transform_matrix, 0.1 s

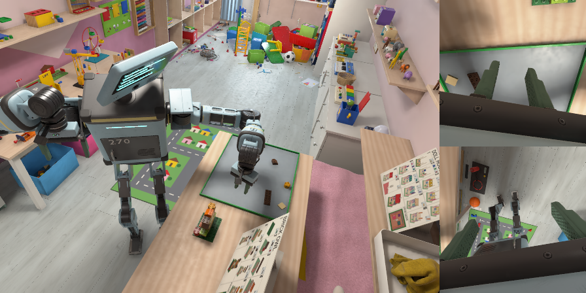R 400 -164 425, 0 0 -100, 0 -100 0, 110. L 403 483 160, -1 0 -100, -74 -67 1, 40. Base. Camera 1150 167 1081, -73 19 -65, 19 98 8
right matrix: 1.000 0.000 0.002 0.400 0.000 -1.000 0.002 -0.164 0.002 -0.002 -1.000 0.425; gripper: 0.110
left matrix: 0.674 -0.739 -0.007 0.403 -0.739 -0.674 0.000 0.483 -0.005 0.006 -1.000 0.160; gripper: 0.040
base: 0.000 0.000 0.000

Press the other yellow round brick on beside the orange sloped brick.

right matrix: 1.000 0.000 0.002 0.400 0.000 -1.000 0.001 -0.164 0.002 -0.001 -1.000 0.425
left matrix: 0.585 -0.811 -0.007 0.386 -0.811 -0.585 0.001 0.534 -0.005 0.006 -1.000 0.150
